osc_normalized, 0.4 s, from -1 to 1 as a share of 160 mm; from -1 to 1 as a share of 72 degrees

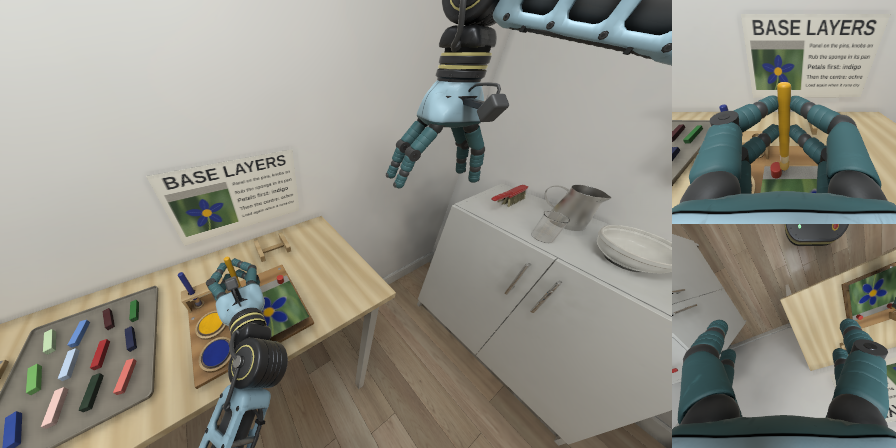R 465 -232 387, 0 0 -100, 0 100 0, 112, tips 19 -66 131, 19 66 131, -19 66 131, -19 -66 131. L 511 165 158, 93 38 0, 38 -93 -1, 7, tips 19 12 130, 19 -11 130, -19 -11 131, -19 12 131. Base. Camera 139 -15 547, 79 -12 -60, -16 -99 0

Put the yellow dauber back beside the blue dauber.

[0.001, 0.002, 0.000, 0.000, 0.000, 0.000, -1.00, 0.000, 0.000, 0.000, 0.000, 0.000, 0.000, 0.000, 0.000, 0.000, 0.000, 0.000, 0.000, 0.194, 0.330, -0.002, 0.000, 0.000, 0.000, 1.00, 0.000, 0.000, 0.000, 0.000, 0.000, 0.000, 0.000, 0.000, 0.000, 0.000, 0.000, 0.000, 0.000, 0.000, 0.000]
